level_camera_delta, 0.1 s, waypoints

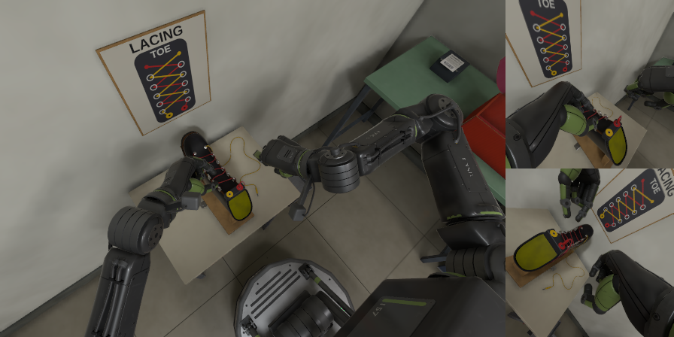R 110 574 273, 5 97 24, -84 -9 53, 7, tips 18 31 107, 18 63 108, 6 44 74, -10 40 66, -21 39 59. L -36 551 226, 61 76 23, 24 10 -97, 6, tips 15 -32 124, 16 -62 125, 7 -43 74, -10 -40 66, -22 -39 60. Base. Camera 800, 10 90 42, 99 -11 0

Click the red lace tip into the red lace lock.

R505510505493513505501t500500500i500501500m500500499r500500500l499501499 L515490505505499515501t499501500i500500500m500500499r500500499l500500500 B500500500
